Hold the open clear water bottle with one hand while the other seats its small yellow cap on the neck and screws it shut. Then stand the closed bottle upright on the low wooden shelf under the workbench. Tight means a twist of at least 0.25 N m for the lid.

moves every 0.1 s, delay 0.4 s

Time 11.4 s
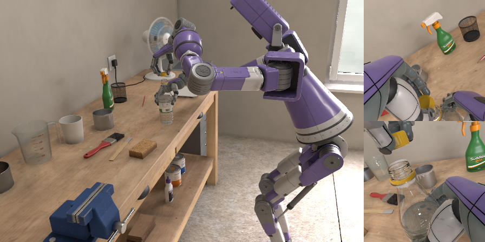C523 R475635622479564427404500528054t515512624i521580625m504583625r487580621e561633696 L475600623500600500598500482023t516470624i521434625m504431626r488438622e513590555

L501505498i499510498
L501505500
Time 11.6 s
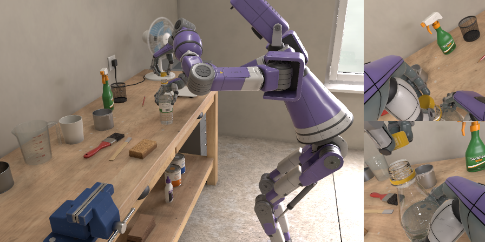C523 R475635622479564426404500528054t515512624i521580625m504583625r487580621e561633696 L475601623500600500598500482023t516470624i521434625m504431626r488438622e513590554

L500505500m500508497
L500505500
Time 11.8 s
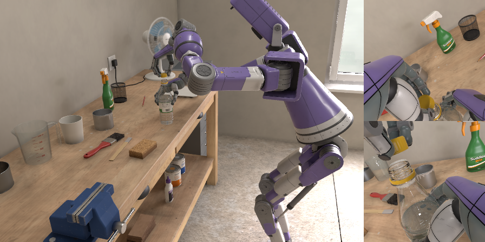C523 R475635622479564427404500528054t515512624i521580625m504583625r487580621e561633696 L475602622500600500598500482023t516470624i521434625m504431626r488438622e514589552

L500505500t501485495m500507497
L500505500t501486496i499509497m501507498
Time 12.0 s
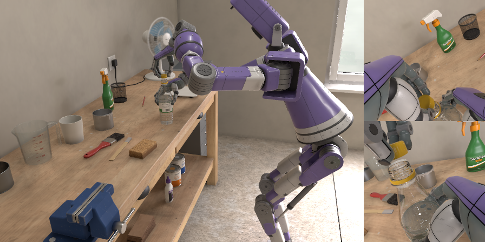C523 R475635622479564426404500528054t515512624i521580625m504583625r487580621e561633696 L476603622500600500598500482023t516470624i521433626m504431626r488438622e514589552

L500505500
L500505500t501485495
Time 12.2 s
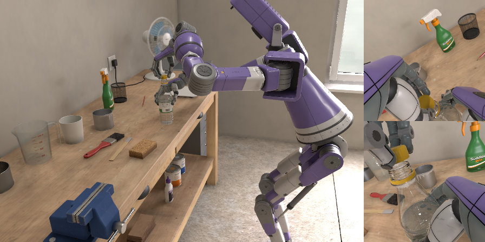C523 R475635622479564426404500528054t515512624i521580625m504583625r487580621e561633696 L476603622500600500598500482023t516470624i521433626m504431625r488438622e514589552

L500505500t501483495i500510498
L500505500i500510497
